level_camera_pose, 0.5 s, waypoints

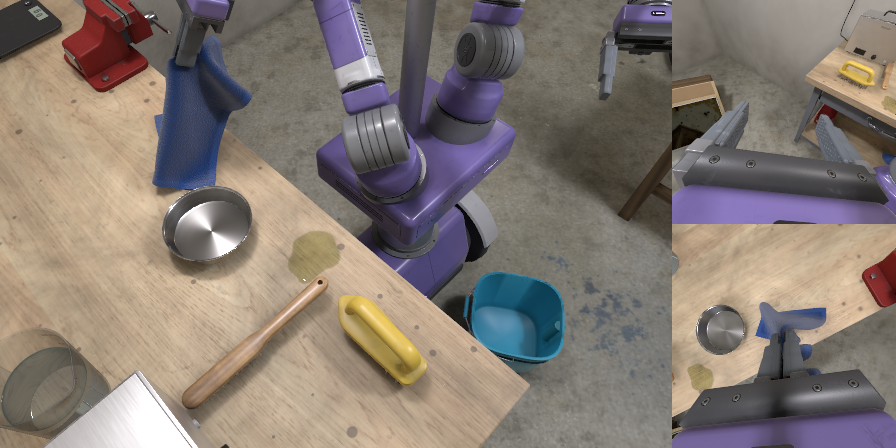R -263 530 675, -46 87 -20, -43 -2 90, 7. L 430 541 572, -17 45 -88, -97 9 24, 94. Camera 1646, -3 84 55, 100 4 0
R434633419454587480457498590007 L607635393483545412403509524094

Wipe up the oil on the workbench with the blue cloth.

R464636412464590476441498581005 L608635393
